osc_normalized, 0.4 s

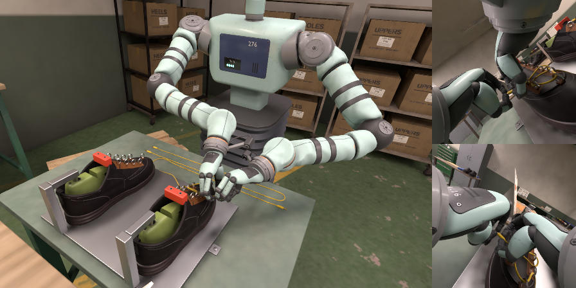R 547 162 88, 29 33 -90, 95 -2 30, 0, tips 15 30 91, 16 47 92, 5 36 62. L 552 179 95, 58 -29 -76, -75 16 -64, 0, tips 15 -32 90, 16 -43 91, 6 -38 53. Base. Camera 927 361 491, -76 -41 -50, -50 86 6

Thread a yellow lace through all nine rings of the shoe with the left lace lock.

[0.000, 0.000, 0.000, 0.000, 0.000, 0.000, 1.00, 0.002, 0.034, -0.022, 0.008, -0.038, -0.027, 0.000, -0.001, -0.011, -0.001, -0.002, 0.001, 0.000, 0.000, 0.000, 1.00, 0.000, 0.000, 0.000, 0.000, 0.000, 0.000, 0.000, 0.000, 0.000, 0.000, 0.000, 0.000]
